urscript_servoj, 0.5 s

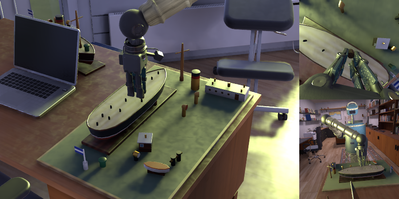R joints 122 0 57 85 -53 -65 36, 737 206 879, 1 -1 -100, -52 86 -1, 17. Torso joints 494. Camera -207 948 1657, 63 -53 -56, -65 -76 -2
servoj([2.1220, -0.0004, 0.9944, 1.4881, -0.9264, -1.1397, 0.6334])
rq_move(217)
set_torso([0.494])

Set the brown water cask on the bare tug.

servoj([2.1148, -0.0021, 0.9839, 1.4916, -0.9309, -1.1254, 0.6342])
rq_move(254)
